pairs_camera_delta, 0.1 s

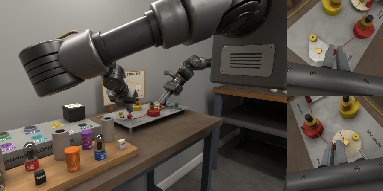R 99 30 967, -64 75 -15, -42 -19 89, 8. L -64 59 809, 22 60 77, 94 7 -33, 9. Base. Camera 309, 0 -98 -21

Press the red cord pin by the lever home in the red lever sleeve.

R: position x=+1 y=+3 z=+1 rotation rx=+0.2 ry=+0.1 rz=-0.5 grip=-8 | L: position x=-2 y=+5 z=-1 rotation rx=-0.7 ry=+0.1 rz=-0.1 grip=-9 | base forward=+0 left=+0 turn_left=+0.0
